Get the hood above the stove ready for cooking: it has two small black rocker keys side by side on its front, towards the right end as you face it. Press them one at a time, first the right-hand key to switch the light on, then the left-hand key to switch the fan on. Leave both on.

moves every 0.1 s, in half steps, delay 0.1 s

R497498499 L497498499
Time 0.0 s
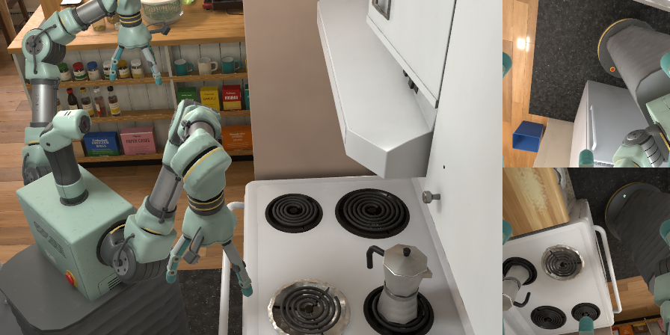C539 R478698424500600500428500569142t500418647i571541647m429541647e465664488 L410699614500600500572500431142t500582647i571459647m429459647e348672603

Rt500508503i497498502m503498502
Rt500537510i482491507m517490507
Rt500569507i462482510m536479510
Rt500592489i451476507m547472507
Rt500580476i456479502m543474502
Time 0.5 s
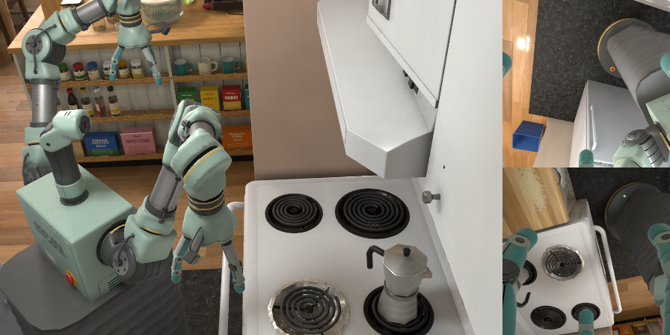C539 R478698424500600500428500569083t500466657i549530655m450529655e465664488 L410699614500600500572500431142t500582647i571459647m429459647e349672603

Rt500547478i472486499m527484499
hold
Rt500509493
hold
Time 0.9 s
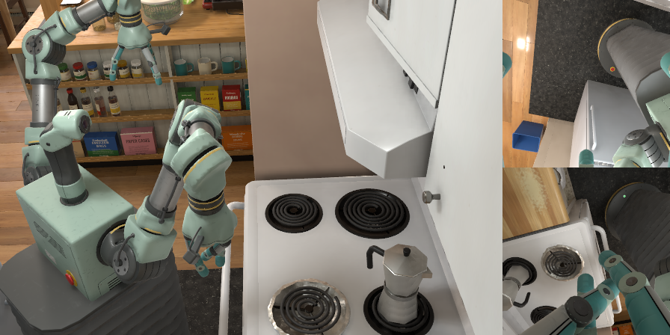C539 R478698424500600500428500569028t500529634i514513656m484509655e465664488 L410699614500600500572500431142t500582647i571459647m429459647e349672603

R504486505499498494500
R516466515500492485500
R530442526499488474500
R542420538499482465500
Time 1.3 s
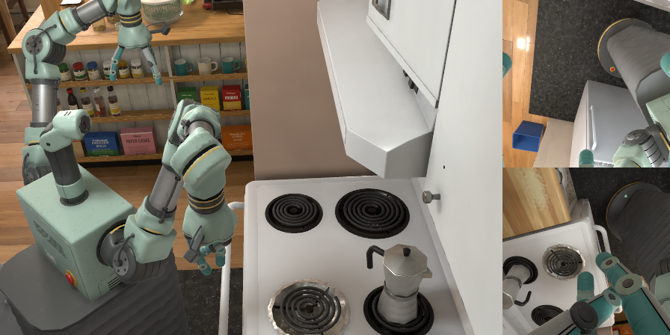C539 R479696425503600500427503568030t500534630i513513655m485508655e462663488 L410699614500600500572500431142t500582647i571459647m429459647e349672603

R550404545499478459500
R554396550499476454500
R557394551498476453500
R559396552500476452500
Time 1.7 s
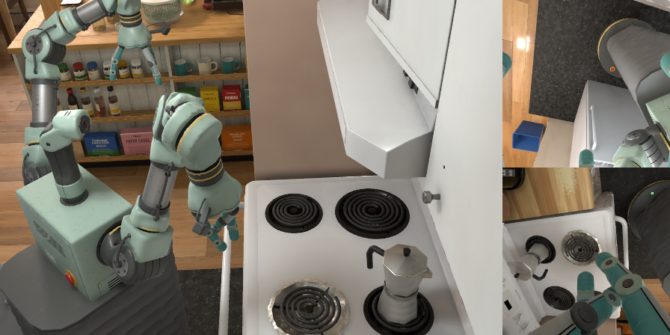C539 R487683432523597500422518560030t500534630i513512655m485508655e453660489 L410699614500600500572500431142t500582647i571459647m429459647e349672603

R561398551500476452500
R562398553500476452500
R564398552497476451500
R564398552497476451500
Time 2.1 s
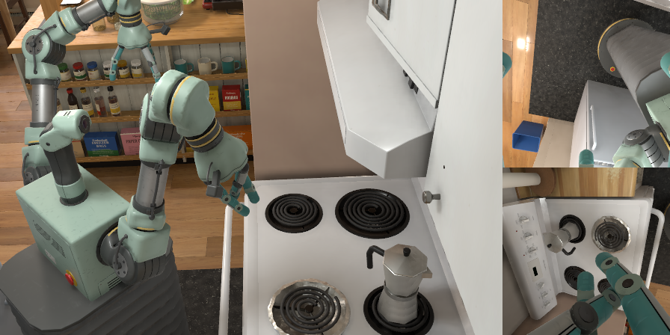C539 R498668440545589504422538550030t500534630i513512655m485508655e449658488 L410699614500600500572500431142t500582647i571459647m429459647e349672603

R566400551499476450500
R567404550500476452500
R570406551500476452500
R573408552498476453500
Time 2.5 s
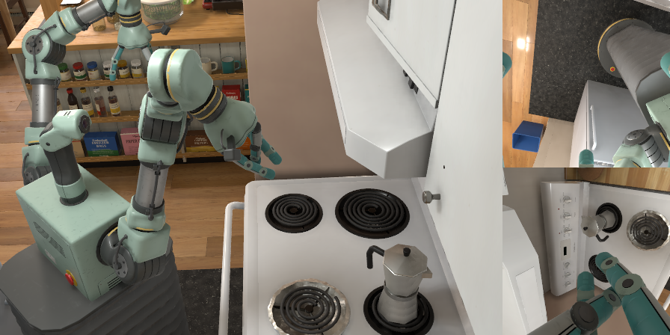C539 R508653448565575509428557540030t500534630i513512655m485508655e451659486 L410699614500600500572500431142t500582647i571459647m429459647e349672603

R577410553498476453500
R580414554498476453500
R584420554499476450500
R589426554499476450500
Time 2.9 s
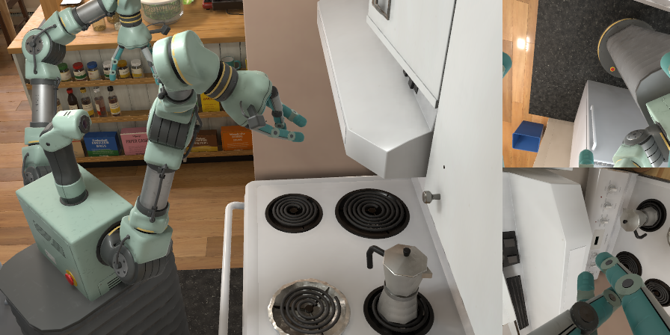C539 R520640456579559517439573532030t500534630i513512655m485508655e458661484 L410699614500600500572500431142t500582647i571459647m429459647e349672603

R596436555499476450500e564530506
R602446554499476450500e567534511
R598462550499478454500
R589480540499480461500
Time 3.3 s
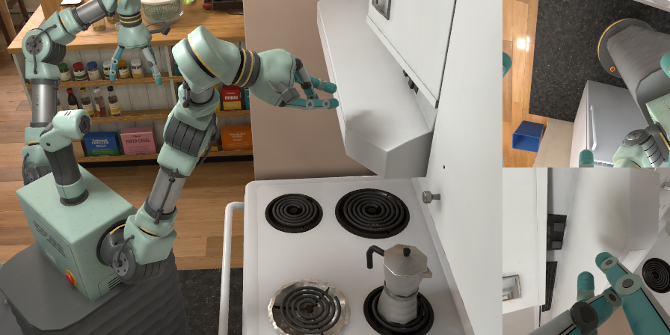C539 R535630465588538527455586524030t500534630i513512655m485508655e467665485 L410699614500600500572500431142t500582647i571459647m429459647e349672602

R565492527500486471500
R538498516501492482500
hold
hold
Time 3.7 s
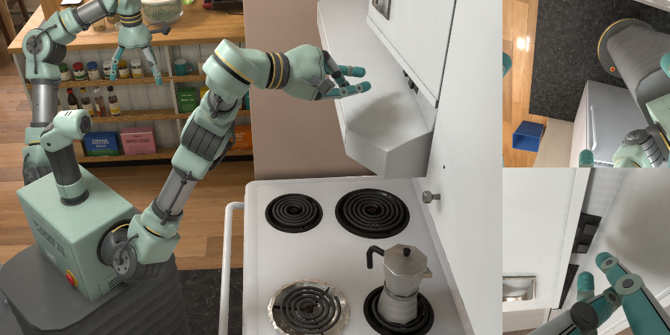C539 R546628469591526534466592521030t500534630i513512655m485508655e472668487 L411699614500600500572500431142t500582647i571459647m429459647e348672602

R496496500501500497500
hold
hold
R503500501
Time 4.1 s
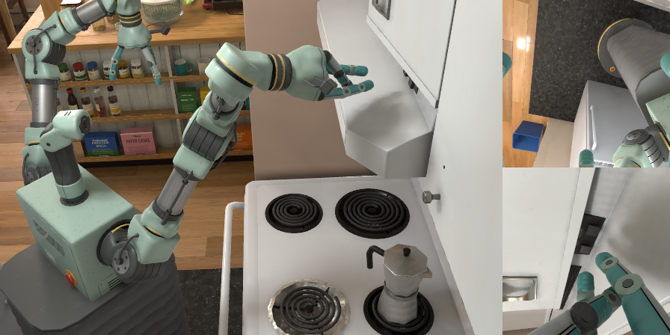C539 R545628470591524534468592521030t500534630i513512655m485508655e472668488 L410699614500600500572500431142t500582647i571459647m429459647e348672602

R523508511
R545518526500498500500
R565526536
R575530543
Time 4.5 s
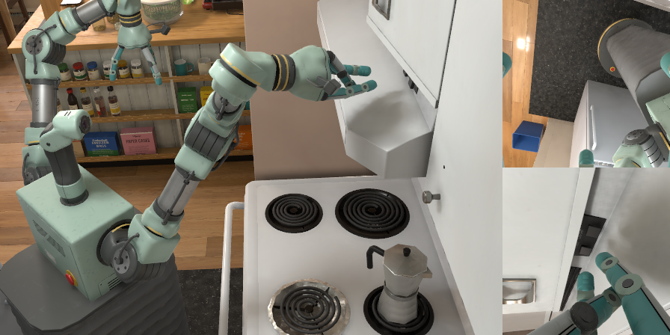C539 R549630472591524534467592521030t500534630i513512655m485508655e475671489 L410699614500600500572500431142t500582647i571459647m429459647e349672602

R571524535
R564516523
R550506512
R537500505
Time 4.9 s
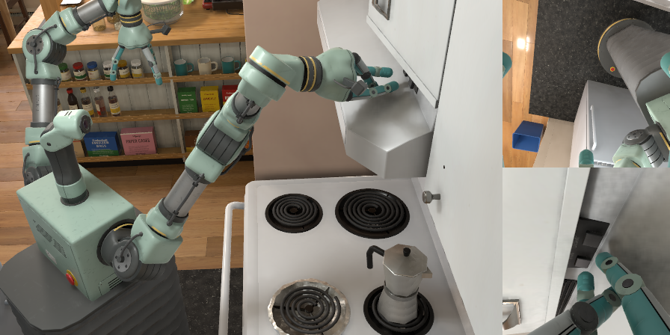C539 R561634477590525535467592520030t500534630i513512655m485508655e480674489 L411699614500600500572500431142t500582647i571459647m429459647e348672602

R523498503
R509498500
R493498503
R478500506i502497500
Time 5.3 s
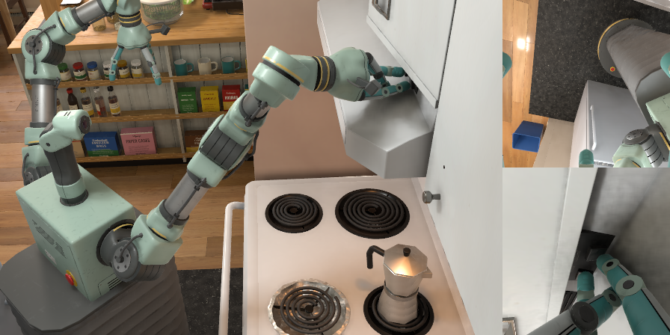C539 R564634477591524535467592521030t500534630i512515655m485508655e481674487 L410699613500600500572500431142t500582647i571459647m429459647e348672602

R465498516i502497500
R458496528
R461494544i500500501
R468494554
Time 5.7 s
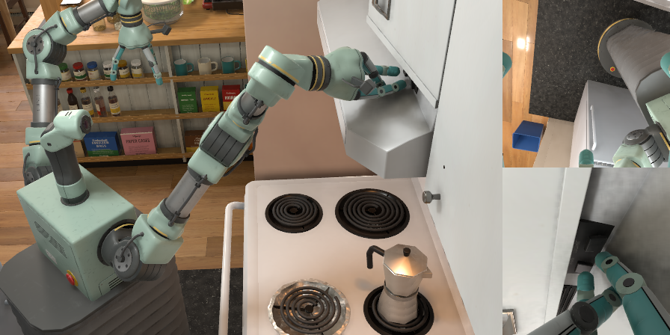C539 R561634479591524535467592521030t500534630i513512655m485508655e480674491 L411699614500600500572500431142t500582647i571459647m429459647e349672602

R482496552
R494498545
R502500528
Ri501501500
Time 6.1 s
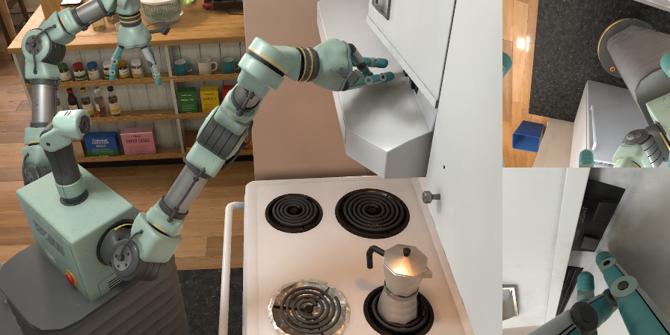C539 R558634487591524535467592521030t500534630i513512656m485508655e478676498 L410699614500600500572500431142t500582647i571459647m429459647e348672602

R499498503i501501500
Ri500501500
R495496498i499500500
hold
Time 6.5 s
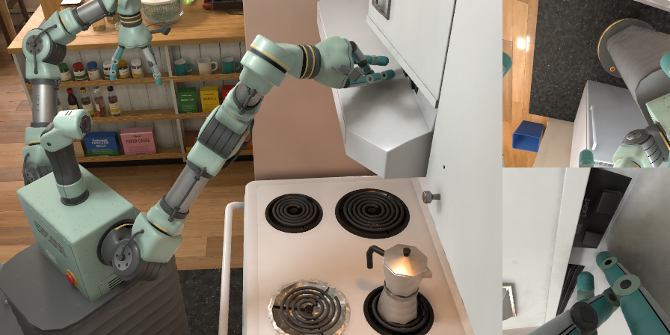C539 R558634489591524535467592521031t500534630i514513656m485508655e478676499 L410699614500600500572500431142t500582647i571459647m429459647e348672602

hold
Ri501500500
R495496498i502501500
hold
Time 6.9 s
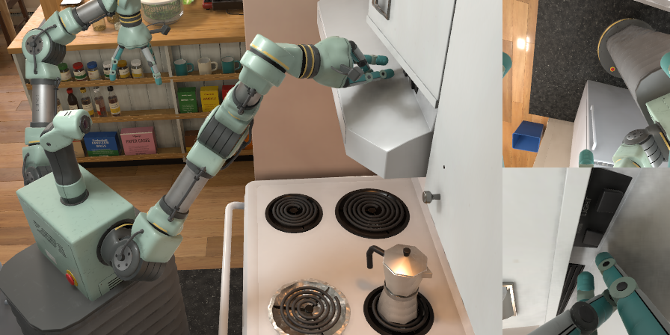C539 R558634489591524535467592521030t500534630i513513656m485508655e478676499 L410699614500600500572500431142t500582647i571459647m429459647e348672602

R494494496i500500499
Ri499499500
hold
hold
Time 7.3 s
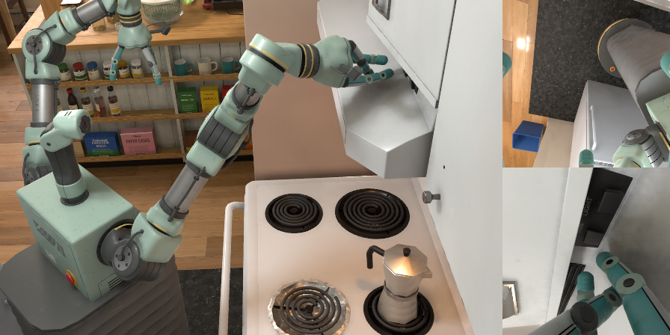C539 R558633488591524535467592521030t500534630i514513656m485508655e478675498 L410699614500600500572500431142t500582647i571459647m429459647e348672602

hold
R511500499
R524502500
R535502499
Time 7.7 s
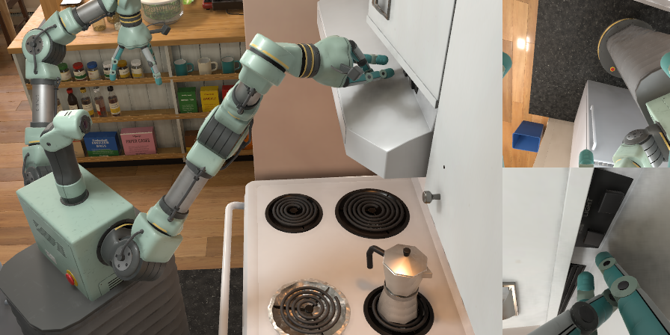C539 R559633488591524535467592521030t500534630i513512656m485508655e479676498 L410699614500600500572500431142t500582647i571459647m429459647e348672602

R536502501
R526500499
R510498498i501501500
R491498500i499498499
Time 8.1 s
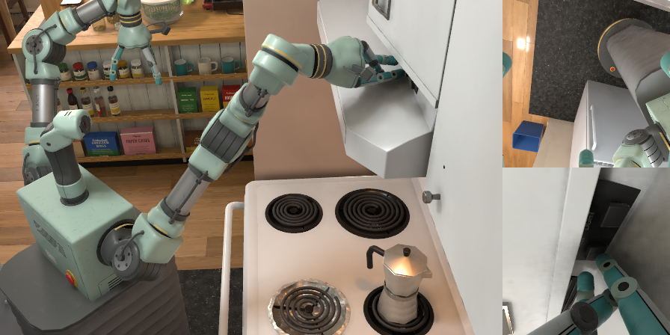C539 R563634488591525535467592521030t500534630i511514656m485508655e480676495 L410699613500600500572500431142t500582647i571459647m429459647e348672602

R478500499i500497499
R462498500i502498500
R455496499
R462494498i502501501
